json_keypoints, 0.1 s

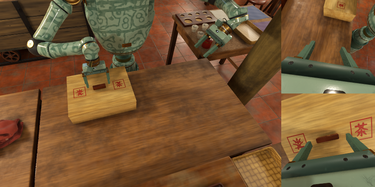R 358 -213 120, 25 -1 -97, 0 -100 1, 104. L 416 333 279, 5 -67 -74, -100 -2 -5, 77. Base. Camera 983 -174 813, -57 19 -80, 28 96 3
{"right": {"points": [327.8, -211.9, 235.7, 358.5, -151.1, 119.1, 358.3, -274.7, 120.2]}, "left": {"points": [409.2, 413.1, 368.3, 367.2, 331.6, 276.9, 463.9, 333.5, 282.1]}, "base": [0.0, 0.0, 0.000]}

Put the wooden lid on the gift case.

{"right": {"points": [333.2, -225.0, 259.9, 361.8, -163.2, 142.5, 361.6, -289.8, 144.1]}, "left": {"points": [409.5, 413.2, 367.8, 359.6, 331.6, 276.0, 472.3, 333.8, 282.1]}}
